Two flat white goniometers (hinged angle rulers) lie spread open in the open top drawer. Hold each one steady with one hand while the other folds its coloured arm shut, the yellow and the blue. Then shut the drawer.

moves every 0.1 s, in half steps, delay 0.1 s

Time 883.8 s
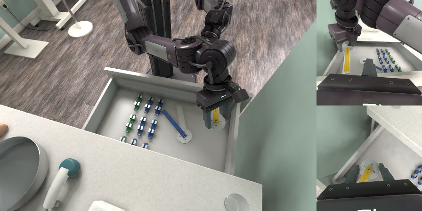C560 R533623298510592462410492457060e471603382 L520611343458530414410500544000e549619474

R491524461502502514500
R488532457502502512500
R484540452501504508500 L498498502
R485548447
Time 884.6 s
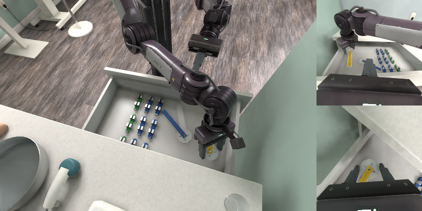C560 R528643278501593464409485460060e472590370 L520611343458531414410500544000e549619474

R496546482496502484500
R497540490496500482500
R498530496496500484500
R500522502496500488500
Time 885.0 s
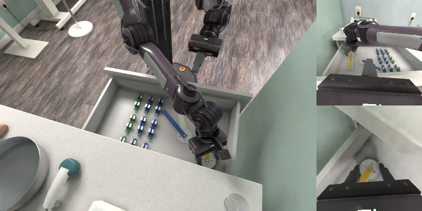C560 R527654273512591461408496461060e471591370 L520611343458530414410500544000e549619474

R501512504499500492500
R501506504499500494515
hold
hold
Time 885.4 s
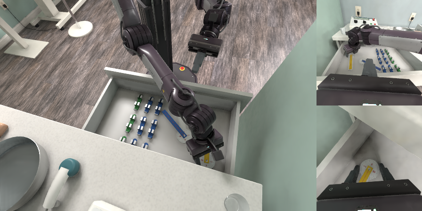C560 R527656273517590460408500461060e470592371 L520611343458530414410500544000e549619474

hold
hold
hold
hold
hold
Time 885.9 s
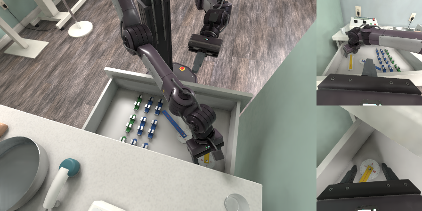C560 R527656273516590460408500461075e470593371 L520611343458530414410500544000e549619474

R495488509
R492476517
R482464533504502501500
R470462550510504503500
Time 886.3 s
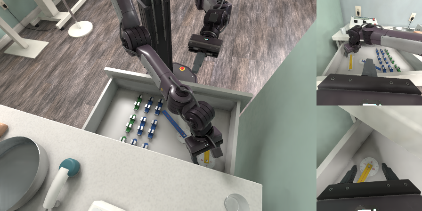C560 R526653276516591461408500462075e469595373 L520611343458530414410500544000e549619474

R456470566517508506500
R447480577521510509500
R445488578523510509500
R449494573523510507500
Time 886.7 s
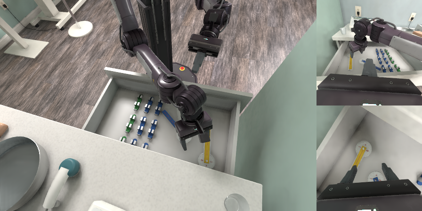C560 R514647292509596474405500468075e465605384 L520611343458530414410500544000e549619474

R463496555519508506500
R478498535513504504500
R488498518
hold
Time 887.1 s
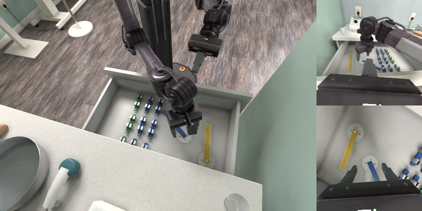C560 R508647300505598483404500472075e465608388 L520611343458530414410500544000e549619474

hold
hold
R500506500
R500516498
R499526496
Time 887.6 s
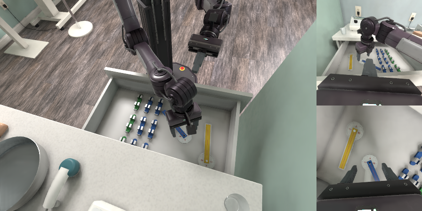C560 R508648300505598483404500472075e465608388 L520611343458530414410500544000e549619474

R501534496
R499532496
R500526498
R500516500
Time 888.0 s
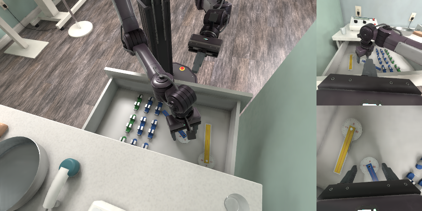C560 R508654299505599484404500472075e464608387 L520611343458530414410500544000e549619474

R502508500
hold
hold
hold
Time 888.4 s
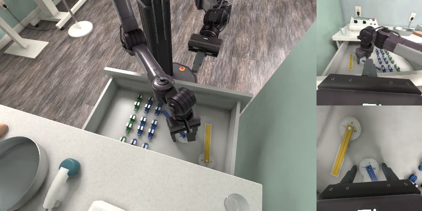C560 R508657299505598483404500472075e463607387 L520611343458530414410500544000e549619474

R500504502500500500470
hold
hold
hold
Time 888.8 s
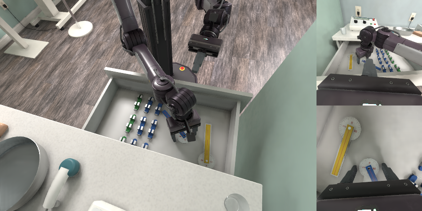C560 R508657299504598483404500472070e463607387 L520611343458530414410500544000e549619474

hold
hold
R498504502
hold
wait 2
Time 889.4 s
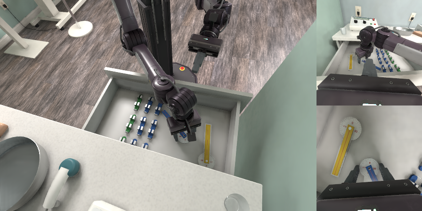C560 R508657299504598483404499472060e463607387 L520611343458530414410500544000e549619474

R500496502 L502500500
R500488502500500500500 L502500498502502500500
R502474502 L503498496
R506464501500502500500 L507496495500504500500
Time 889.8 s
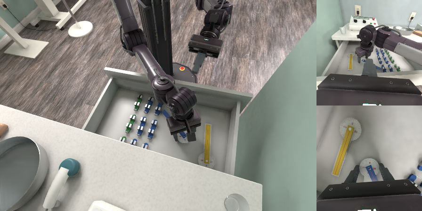C560 R508654298504598483404499472060e464607387 L520611342457531415411500545000e550619473

R516454500500504500500 L507496493500506500500e505500475
R524446499500504500500 L509496491500508500500
R534438496500506500500 L510498487502508498500
R543432490500510500500 L512498484502508498500
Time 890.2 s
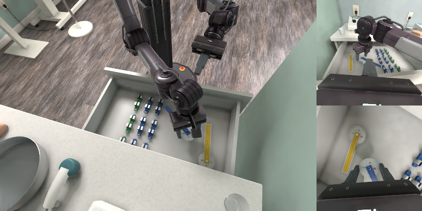C560 R514643297504598483403500476060e468605384 L522610339453532418413500550000e552619467

R555434489500512502500 L514498484502510500500
R563436488500514502500 L512496484500510500500
R563442490500514500500 L510496487500508500500
R561450490498514498500 L509498489502506498500
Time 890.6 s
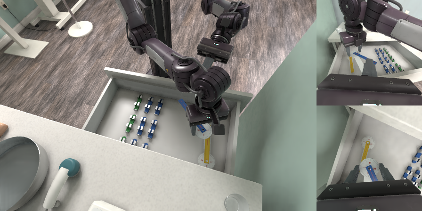C560 R525631295501599483401499484060e474598378 L525610335448533421416500555000e555618461

R551462491498512498500 L507498491502506498500
R541472493500510500500 L505496493500506500500
R530482496500506500500 L503498496
R520490497500504500500 L504498498500502500500
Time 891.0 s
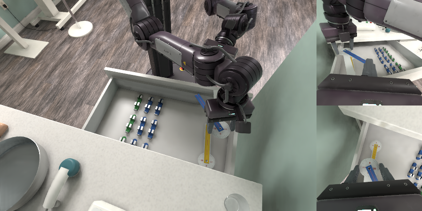C560 R537623292500598483400499493060e482587372 L526610333445534423419500558000e559616456

R510494501
hold
hold
hold
hold
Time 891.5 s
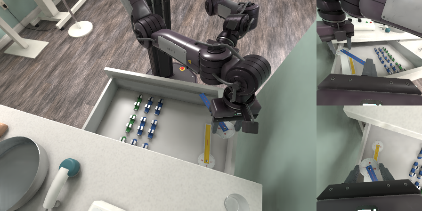C560 R538623292500599483400499494060e483586372 L526610333445534424419500559000e559616455

L491504489
L478512473
L466522454
L459530445
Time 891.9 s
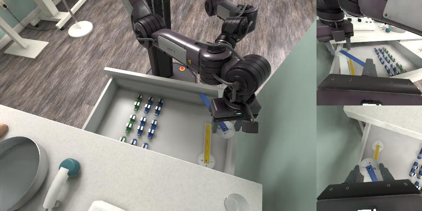C560 R538623292500599483400499494060e483586372 L523612328444534424419500559000e558615451

L464534452
L480532468
L503522490
L523512505
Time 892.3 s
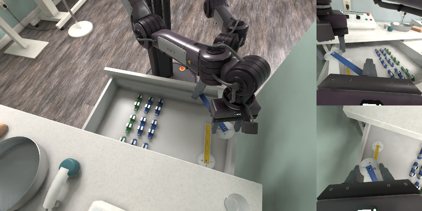C560 R538623292500599483400499494060e483586372 L517619319444534424419500559000e556613446

L534504514
L538500515
L540500515
L542500513
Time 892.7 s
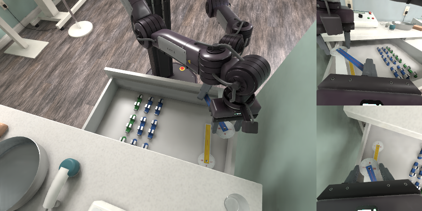C560 R538623292500598483400499494060e483586372 L525620321445534424419500559000e560614448

L537500509
L535498508e511496495
L531498504
L524498501
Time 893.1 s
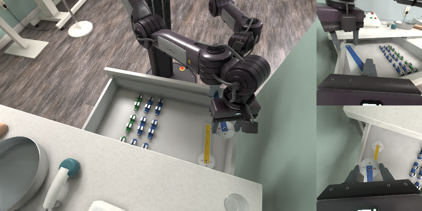C560 R538623292500598483400499494060e483586372 L532621323445534424419500559000e562613449

L516500502
L510500501
L504498501
hold
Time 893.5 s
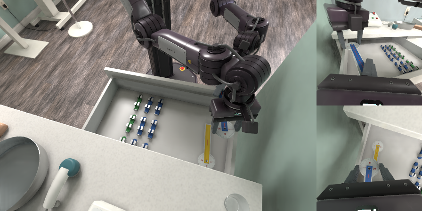C560 R538623292500598483400499494060e483586372 L536621322444534424419500559000e564613448

hold
hold
L497490504
L493480509
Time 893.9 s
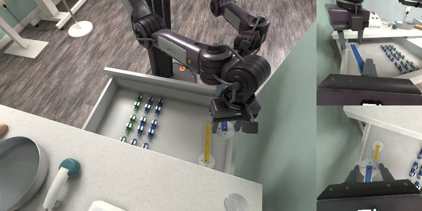C560 R538623292500599483400499494060e483586372 L537620322445534424419500559000e564613448

R493500505500500502500 L482470520
R485504506501498504500 L472462532500500500514
R475508507499494508500 L471462544500500500508
R467512510499492510500 L481468553500500500524
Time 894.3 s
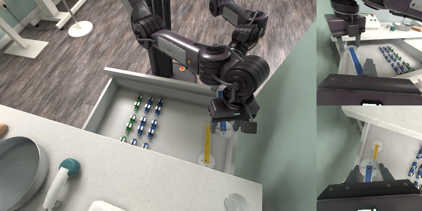C560 R536624292498599483400496493060e482588372 L532613328445534424419500559000e562615453

R457522512502492512500 L511476551
R451532512502490512500 L540482545500500500540
R443542515501488510500 L562486540500502500538
R438550516501486510500 L572490539500502500540e532496516
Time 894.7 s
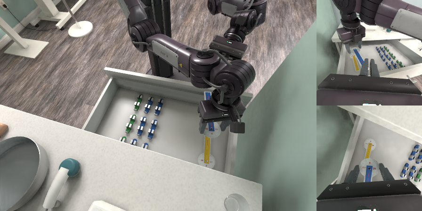C560 R526630295491598483402488486060e475594374 L537609338445534424419500558014e566616459

R440556516501486504500 L574490539500500500540
R445560515500488498500 L572492539500500500540
R455560512501492494500 L574490539500500500535e560486527
R465556509501492490500 L574490539500500500539e575478535
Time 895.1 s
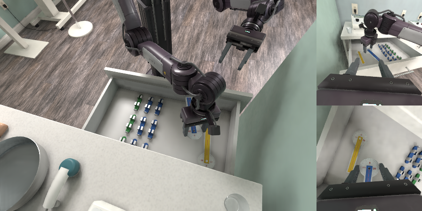C560 R514643298491598482404487476060e466603381 L553607347445534424419500559072e575614465

R475550507500494488500 L571490537e560478531
R483542506501496490500 L563492534498502500517e550478528
R490532503501498490500 L543494525e541480523
R494522503499500490500 L528496517500500500500e530484514
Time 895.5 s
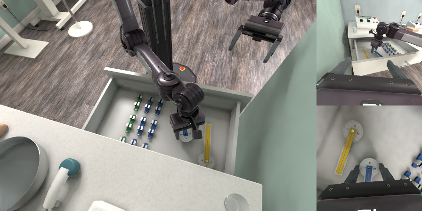C560 R509654299499599483404495472060e463607386 L568605354445534424419501559110e587609472

R496514502499500494500 L513496508
R498508502499500496515
hold
hold
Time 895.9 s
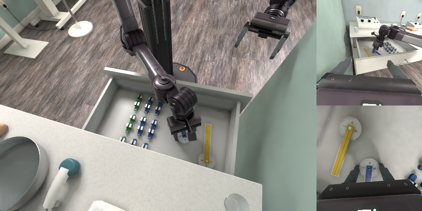C560 R508656299504598483404499472060e463608387 L571605356445534424419500559110e589608474

R500500500500500500500
hold
hold
hold
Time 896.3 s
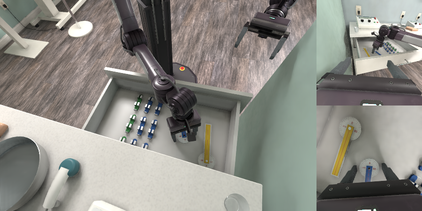C560 R508657299504598483404499472075e463608387 L571605355445534424419500559110e589609473

hold
R499484506
R497466510498500500491
R501444524492502499500
R505432540486506498472
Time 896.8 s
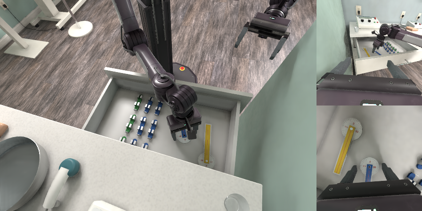C560 R509653299504598482404499472075e464608388 L571605355445534424419500559110e589609474

R511430553479510495500
R514432565473514493460
R517436570469514494470
R520438574467514494467
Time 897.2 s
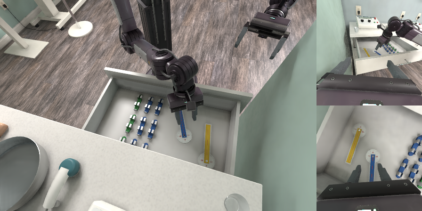C560 R512636313506593464402498480035e452615399 L571605356445534424419500559110e589609474

R522440576467514494500e413488479
R522446578471512494487e424474457
R525460584479510495500e445468451
R526474591485508496500e472470453
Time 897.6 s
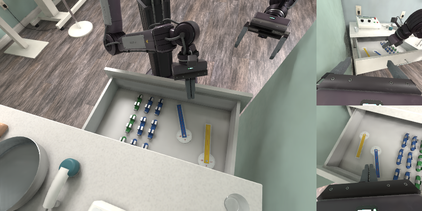C560 R516625327505583444401499489000e438612394 L571605355445534424419500559110e589608473

R528488595
R528502593
R524522578
R515540555
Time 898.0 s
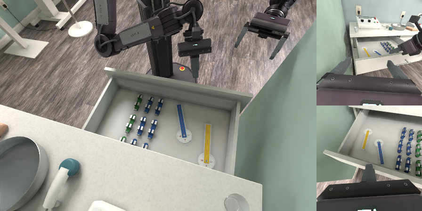C560 R523623350505579438400500493000e435607386 L571605355445534424419500559110e589608473

R505558524
R498568500
R492556483
R488536469
